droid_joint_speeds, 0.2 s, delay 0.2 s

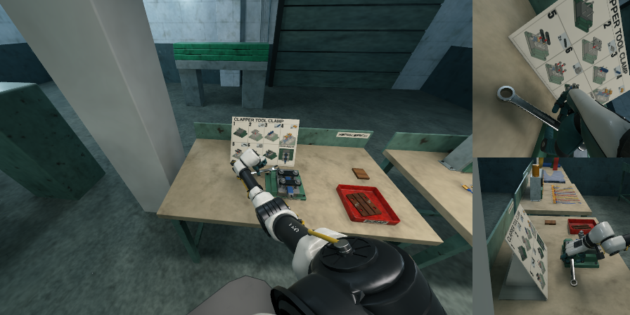R joints 35 18 48 -23 -64 32, 544 -517 905, -25 -28 -93, 76 -65 0, 17, tips 17 24 106, 17 69 107, 6 43 75, -10 40 67, -21 39 60. Torso joints 456. Base. Camera 64 -50 1568, 64 -41 -65, -53 -85 0

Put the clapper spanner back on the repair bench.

[0.00, 0.00, -0.03, 0.00, 0.03, 0.01, 0.83, 0.000, 0.000, 0.000, 0.000, 0.000, 0.000, 0.000, 0.000, 0.000, 0.000, 0.000, 0.000, 0.000, 0.000, 0.000, 0.000, 0.000, 0.000, 0.00]
